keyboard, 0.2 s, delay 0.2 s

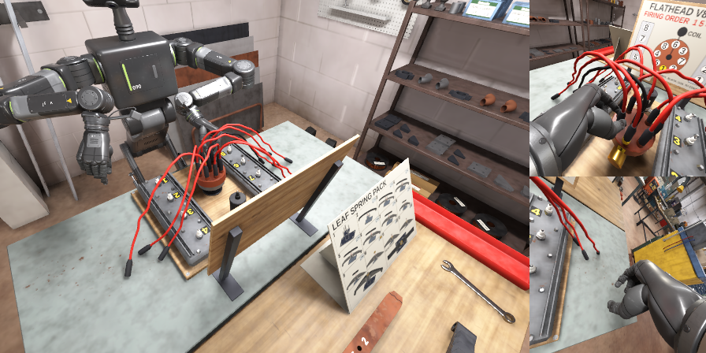R -462 551 567, -17 99 -3, 20 0 -98, 17, tips 15 24 125, 15 70 126, 6 43 74, -10 40 66, -22 39 60. L -175 595 757, 7 69 -72, -100 7 -2, 3, tips 16 -34 123, 16 -58 125, 7 -45 63, -10 -43 56, -22 -42 51. Base. Camera 764, 3 68 73, 100 -5 0

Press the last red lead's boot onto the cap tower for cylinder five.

L> f3 x3
